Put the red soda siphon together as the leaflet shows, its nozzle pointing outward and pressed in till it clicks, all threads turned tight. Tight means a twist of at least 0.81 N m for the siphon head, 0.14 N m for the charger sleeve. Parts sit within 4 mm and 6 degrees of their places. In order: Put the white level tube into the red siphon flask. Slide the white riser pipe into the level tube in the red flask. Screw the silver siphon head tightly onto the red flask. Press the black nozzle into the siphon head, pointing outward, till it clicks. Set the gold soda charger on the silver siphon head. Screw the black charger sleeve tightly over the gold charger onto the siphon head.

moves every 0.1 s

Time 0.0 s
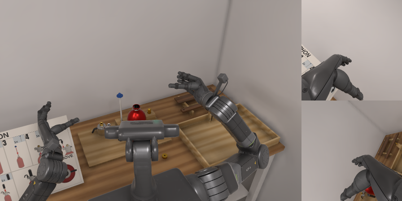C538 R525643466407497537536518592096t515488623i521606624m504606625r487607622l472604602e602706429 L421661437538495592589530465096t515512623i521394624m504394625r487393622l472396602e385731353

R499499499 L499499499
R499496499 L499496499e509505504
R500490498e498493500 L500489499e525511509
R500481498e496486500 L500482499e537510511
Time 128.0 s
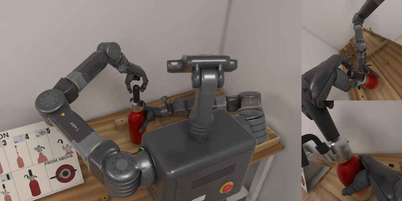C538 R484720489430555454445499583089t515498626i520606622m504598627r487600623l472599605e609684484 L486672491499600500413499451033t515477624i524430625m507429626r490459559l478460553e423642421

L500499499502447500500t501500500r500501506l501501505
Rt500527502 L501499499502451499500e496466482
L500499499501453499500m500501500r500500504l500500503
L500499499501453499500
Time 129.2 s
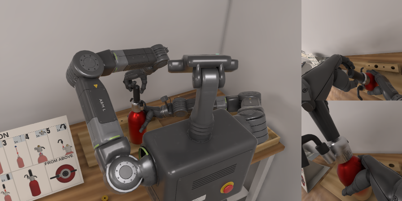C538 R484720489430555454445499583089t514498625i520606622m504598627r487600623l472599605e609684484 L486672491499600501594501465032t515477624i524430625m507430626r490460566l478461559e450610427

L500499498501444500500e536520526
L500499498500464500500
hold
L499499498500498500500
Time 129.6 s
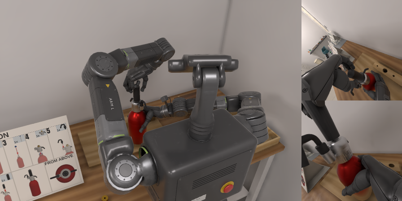C538 R484720489430555454445499583089t514498626i520606622m504598627r487600623l472599605e609684485 L486672491499600501600501506032t515477624i524430625m507430626r490460566l478461559e460615434

hold
hold
Lt500495500i500504501m500506500
hold
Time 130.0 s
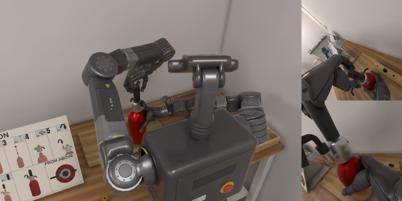C538 R484720489430555454445499583089t514498626i520606622m504598627r487600623l472599605e609685484 L486672491498600501600502506027t515475624i524432626m507433626r490460566l478461559e460615434

L499499498t500495500i500505500m500506500
Lt499500500i500507500m500501500
Lt500498499i500503499m500502499
Lt501490497i499505498m499505497r500500499l501500499
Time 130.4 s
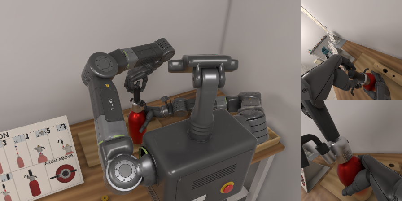C538 R484720489430555454445499583089t514498625i520606622m504598627r487600623l472599605e609685484 L486672491498600501600501506024t515474624i524435626m507435626r490460566l478461559e460615434

Lt502481495i498508497m499509497r500500497l501500497
Lt502477493i498511497m499510496
L499499498500512500500r500500497l501500497
L499499499500534500500m500510496r500500497e481486485
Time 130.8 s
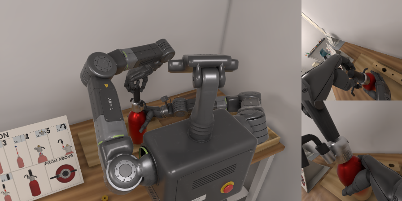C538 R484720489430555454445499583089t514498626i520606622m504598627r487600623l472599605e609685484 L486672491498600501600502501021t516472624i524435626m506436625r490460563l479461556e459615433

L499499498499551500500i498512496r500500497l500500498
L499499498499558500500r500500497l500500498
L499499498499559500500
L499499499500559500500t501479493r500499497l500499498
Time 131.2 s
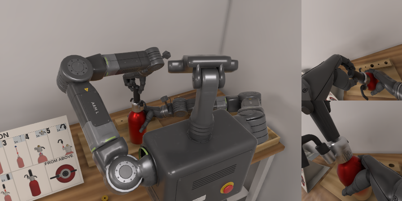C538 R484720489430555454445499583089t514498625i520606622m504598627r487600623l472599605e609685484 L486672491499600500565501424021t516472624i524435626m506436625r490460559l479461553e443612424

L500499498500558500500e451518476
L500499498499559500500
L500499498499557500500r499499499l500499499
L500499499500553500500e470529487
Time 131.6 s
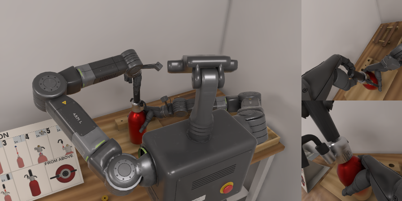C538 R484720489430555454445499583089t514498625i520606622m504598627r487600623l472599605e609685484 L486672491498600500499500400021t515471624i524435625m506436625r490459557l478459552e425622415

L500499499500550499500
L500499498499548499500r500499499l500499499e488524499
L500499498499546500500
L500499499499548501500
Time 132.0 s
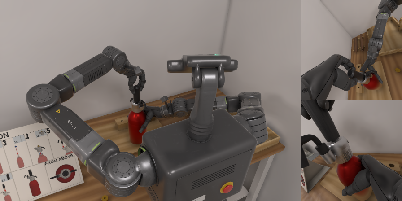C538 R484720489430555454445499583089t514498625i520606622m504598627r487600623l472599605e609685484 L486672491498600501431500428021t515472624i524435625m506436625r490458556l478458551e420632413

L500499499499551501500
L500499499499554500500e521521527
L500499498500556500500
L500499498500558500500
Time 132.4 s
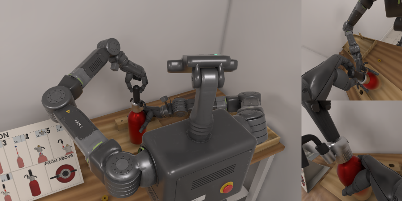C538 R484720489430555454445499583089t514498625i520606622m504598627r487600623l472599605e609685484 L486672491499600501400499495021t515472624i524436625m506436625r490458556l478458551e427641424

L500499498500559501500
L501499498499552501500e550496529
L501499498499530501500
L499498497500510501500
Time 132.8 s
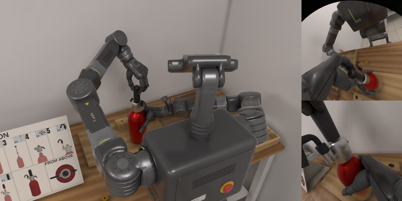C538 R484720489430555454445499583089t514498625i520606622m504598627r487600623l472599605e609685484 L486672491500600500413500550021t515473624i524436625m506437625r490458556l478458551e443642436

L498498497
hold
Lt501481494i499509497m500507497r500499500
Lt500492498i500504499m500503499
